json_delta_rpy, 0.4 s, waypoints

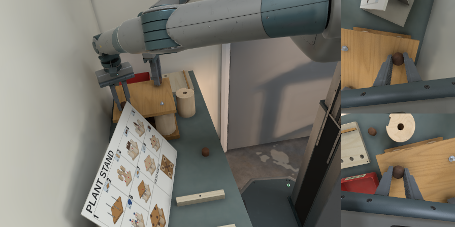R 571 -293 184, 0 0 -100, 22 98 0, 28. L 697 -126 184, -1 1 -100, 91 42 0, 29. Base. Camera 434 669 768, 8 -77 -63, -99 -1 -12

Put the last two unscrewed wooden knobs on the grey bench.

{"right": {"position": {"x": -1.7, "y": 0.0, "z": 18.0}, "rotation": {"roll": 0.2, "pitch": 0.2, "yaw": -0.9}, "grip": 0.00}, "left": {"position": {"x": -5.0, "y": 2.9, "z": 36.8}, "rotation": {"roll": 0.0, "pitch": -0.4, "yaw": -4.1}, "grip": 0.00}, "base": {"forward": 0.0, "left": -0.1, "turn_left": 0.0}}
